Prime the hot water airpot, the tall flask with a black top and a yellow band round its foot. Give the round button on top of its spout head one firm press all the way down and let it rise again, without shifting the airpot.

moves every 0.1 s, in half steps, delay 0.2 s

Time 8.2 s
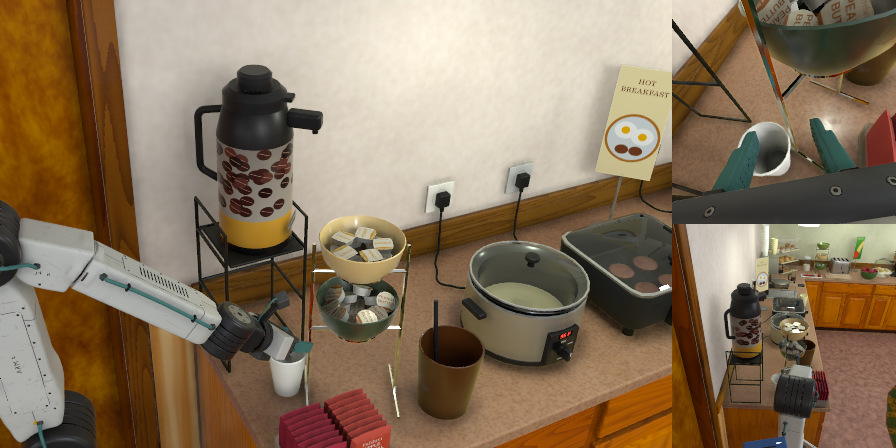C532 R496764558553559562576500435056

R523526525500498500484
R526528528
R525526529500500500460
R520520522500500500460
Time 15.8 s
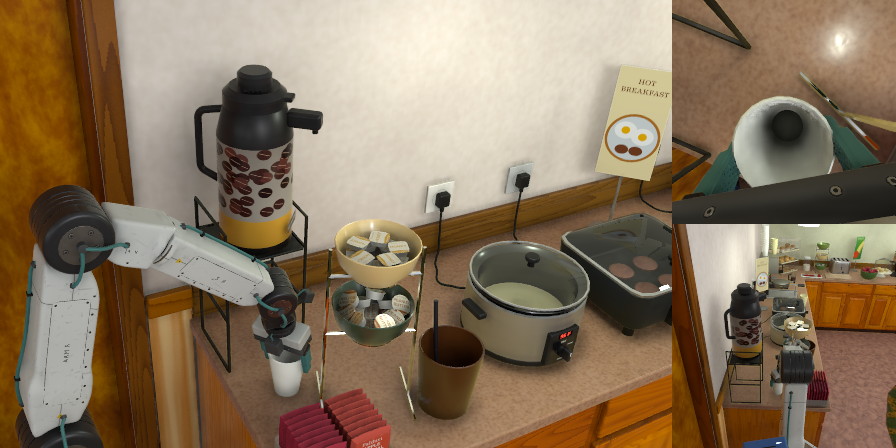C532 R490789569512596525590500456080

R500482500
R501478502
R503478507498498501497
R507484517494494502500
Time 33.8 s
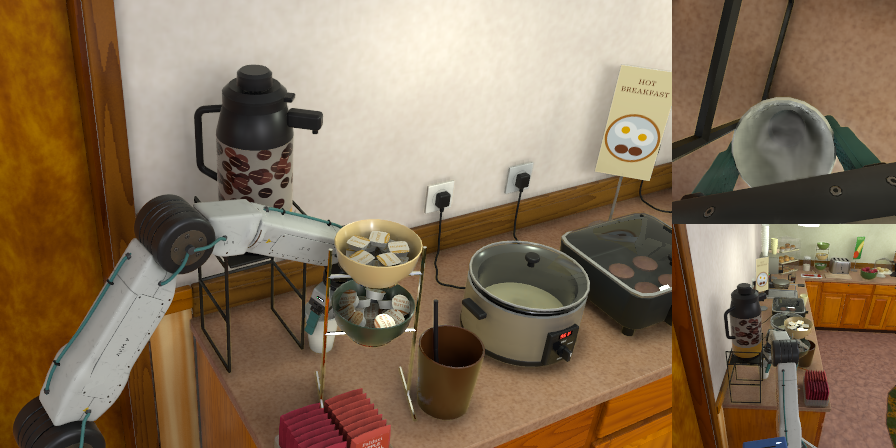C532 R507789605476596514553500585082

hold
R500500500502500499497
hold
hold
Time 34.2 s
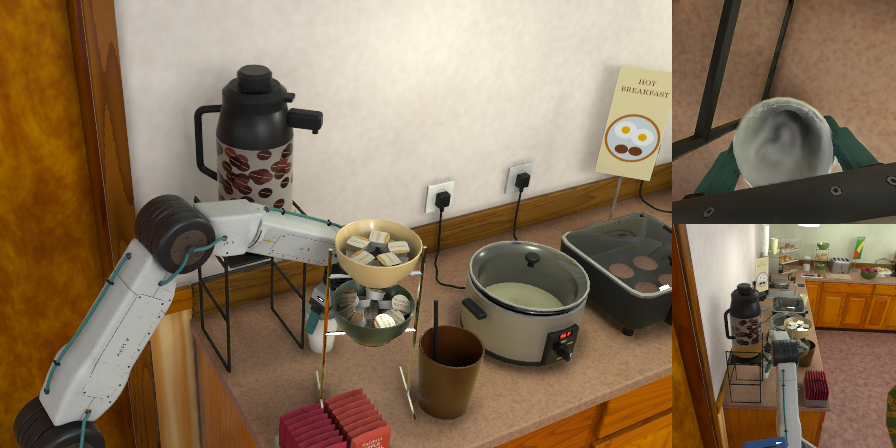C532 R507789605477596515553500585080

R500500500500500500497
R500498500
R502492499499500498500
R503484497499502498497
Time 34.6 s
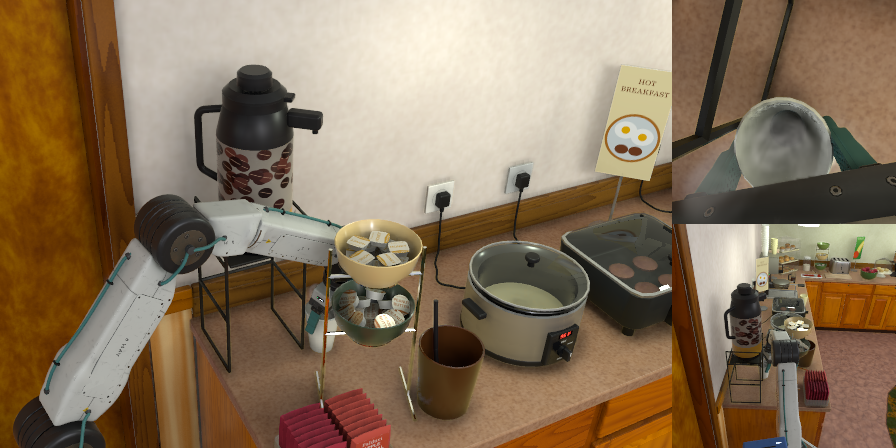C532 R507789605477596515553500585077

R504478494499504498500
R506478493497506499500
R506484493497510497497
R505494491496514495500
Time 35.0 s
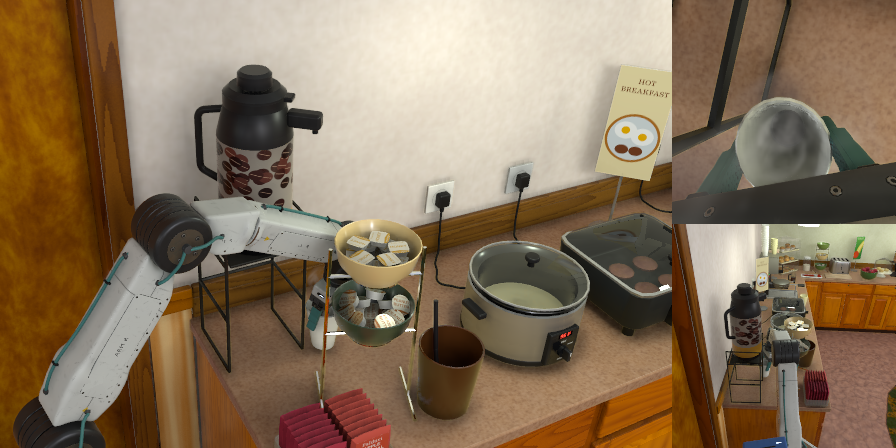C532 R508785604478597515556500583076

R504498490495516493500
R506500489494520491497
R507500486493526492500
R506500483493530492500
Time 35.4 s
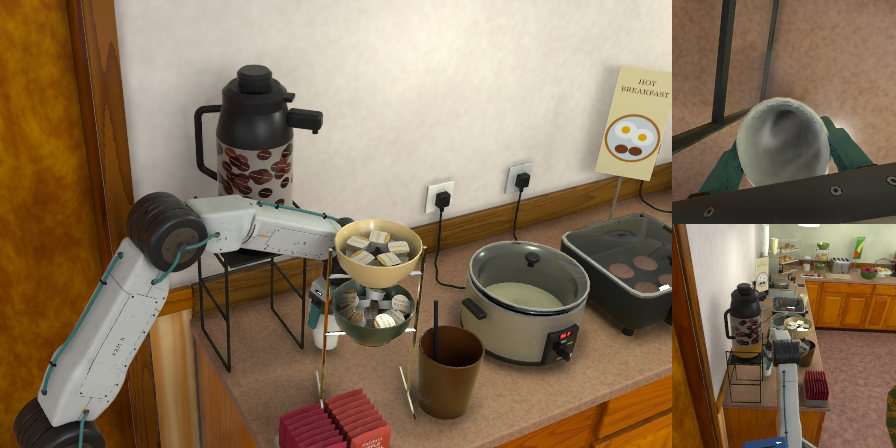C532 R509784602485598513566500575074

R503500481493534492497
R501500480491536493500
R500500478491536495500
R497498477494536496500
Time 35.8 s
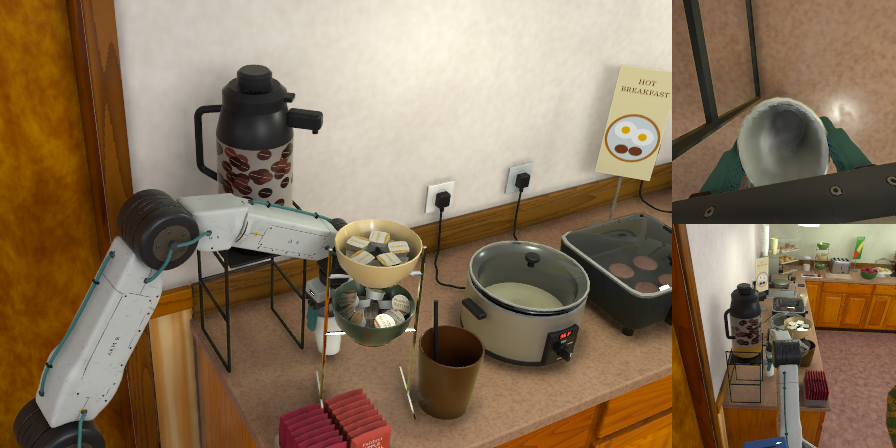C532 R510785598493599510583500556072

R494498479497536497497
R488500481497536499500
R484500483497536499500
R482500481498536501500
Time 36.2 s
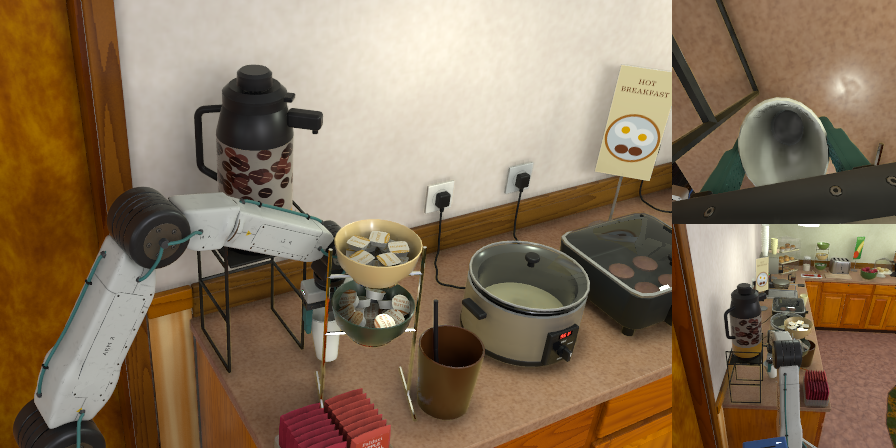C532 R509784593498600508595500531071

R480498482500536500500
R478500479503536501497
R476500477504536500500
R475498476506536500500
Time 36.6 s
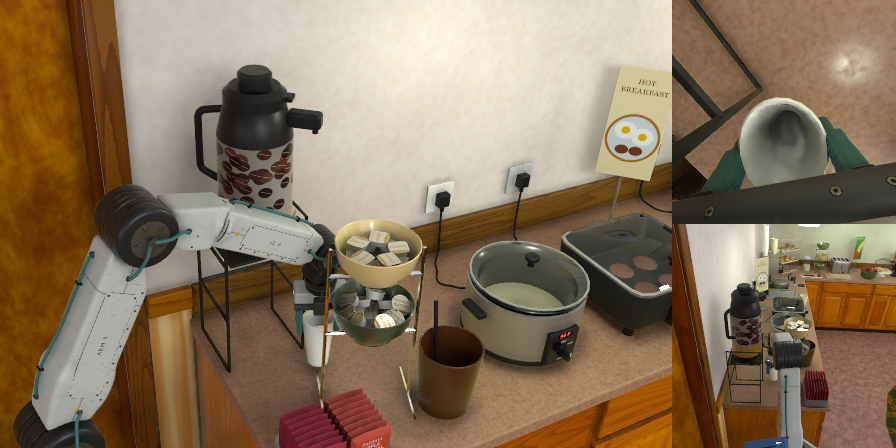C532 R504785589500600509600500503070

R472498473508532499500
R471498466508530499500
R471498460510530498500
R470498458512526497500
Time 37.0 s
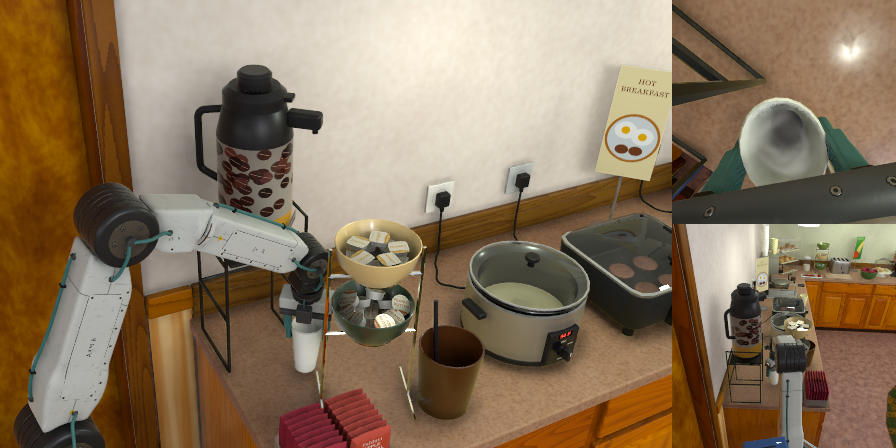C532 R498784583503599514598500478069

R472498457511522496497
R475500458509518496500
R481500464507514497500
R487502473507510497500
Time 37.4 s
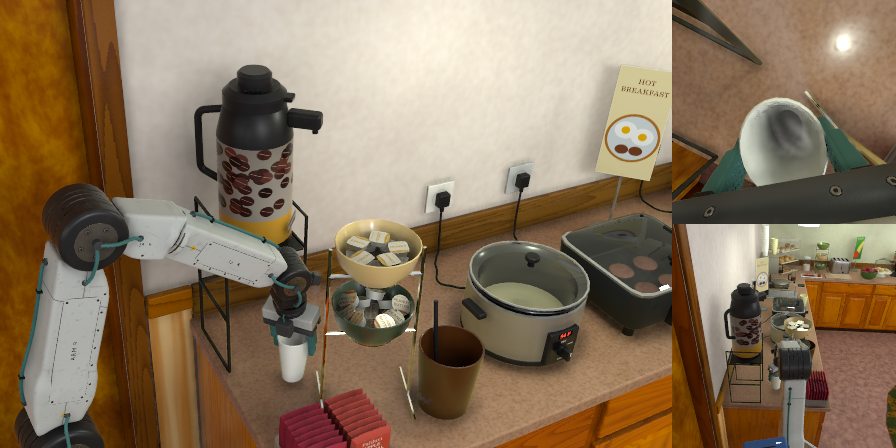C532 R492784574509597521592500461069

R493510481506506498500
R496520491
R499522496
R499518498
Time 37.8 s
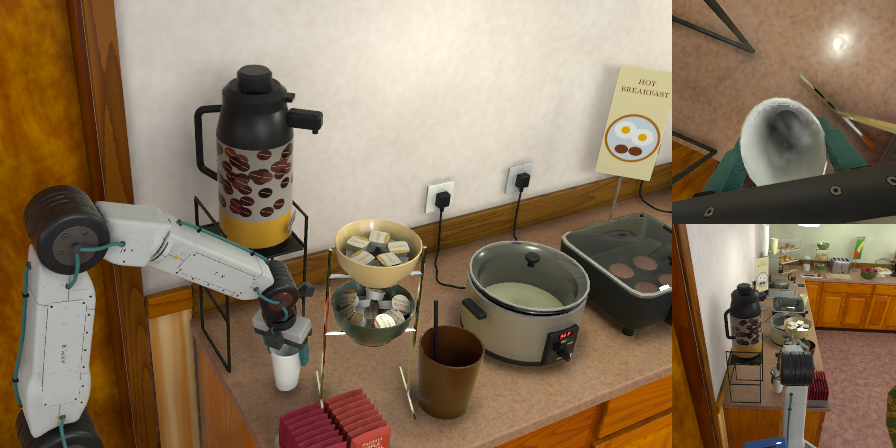C532 R490787569512596525590500456069

R500510500
R500504500
hold
hold
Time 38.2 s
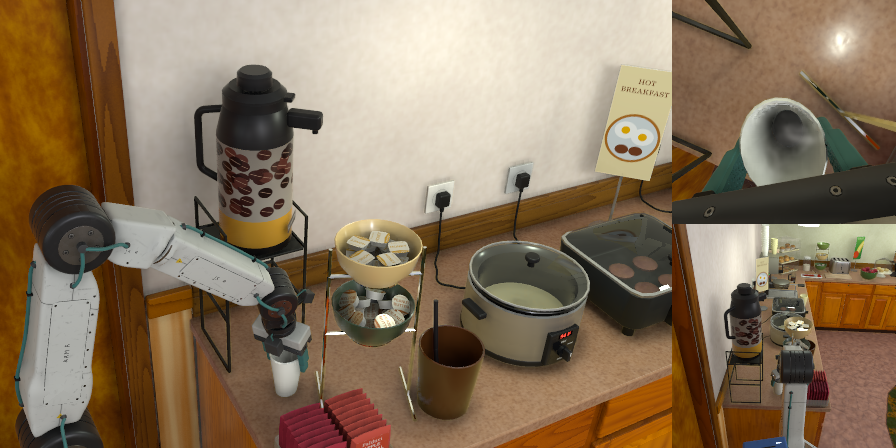C532 R490789569512596525590500456068

R500500500500500500536
hold
hold
hold
